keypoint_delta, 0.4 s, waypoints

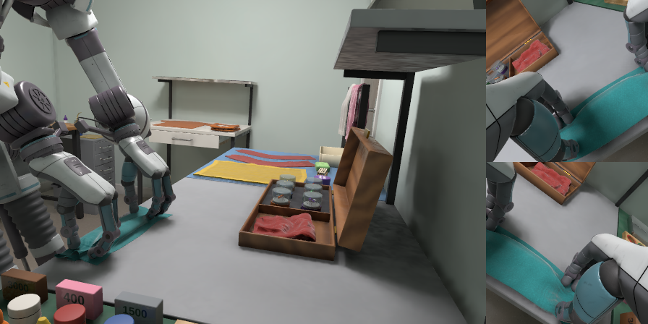R -270 293 573, -8 100 2, 98 8 -17, 28, tips 21 34 153, 29 82 155, 6 82 154. L -219 293 758, -8 100 2, -95 -8 29, 28, tips 21 -34 153, 30 -82 154, 6 -82 154. Camera 1096, 1 22 98, 100 -6 0

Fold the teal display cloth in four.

R497504501494499502502500501t500500500i501500501m500500500 L498504501493498502502500500t500500500i500500501m501499501
